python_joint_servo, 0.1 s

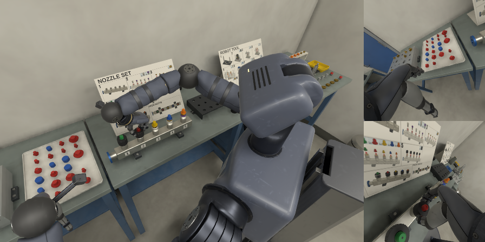R joints 102 -2 -105 69 93 -114 157, 538 -19 127, 0 0 -100, -1 -100 0, 33, tips 16 21 124, 24 69 125, 6 70 125, -10 43 56, -22 42 51. L joints 23 65 4 121 63 -93 26, 471 389 168, 0 0 -100, -100 0 0, 96, tips 15 12 123, 21 -106 124, 4 -106 125, -13 -107 122, -28 -104 102. Torso joints 645. Base. Camera 56 359 761, 40 -60 -70, -83 -56 1
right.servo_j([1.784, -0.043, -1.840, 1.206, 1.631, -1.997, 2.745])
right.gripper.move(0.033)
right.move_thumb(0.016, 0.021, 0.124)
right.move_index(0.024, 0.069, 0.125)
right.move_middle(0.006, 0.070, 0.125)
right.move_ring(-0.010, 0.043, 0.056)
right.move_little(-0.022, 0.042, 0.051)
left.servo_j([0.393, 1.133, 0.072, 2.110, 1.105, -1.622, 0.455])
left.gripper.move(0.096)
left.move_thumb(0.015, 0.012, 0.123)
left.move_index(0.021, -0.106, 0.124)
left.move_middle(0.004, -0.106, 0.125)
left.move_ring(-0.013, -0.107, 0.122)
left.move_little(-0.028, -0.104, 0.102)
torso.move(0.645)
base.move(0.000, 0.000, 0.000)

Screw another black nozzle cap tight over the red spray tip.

right.servo_j([1.785, -0.042, -1.841, 1.208, 1.630, -1.996, 2.742])
right.gripper.move(0.018)
right.move_thumb(0.016, 0.032, 0.123)
right.move_index(0.023, 0.064, 0.124)
right.move_middle(0.006, 0.065, 0.124)
right.move_ring(-0.010, 0.044, 0.056)
right.move_little(-0.021, 0.041, 0.051)
left.servo_j([0.392, 1.132, 0.073, 2.110, 1.106, -1.622, 0.455])
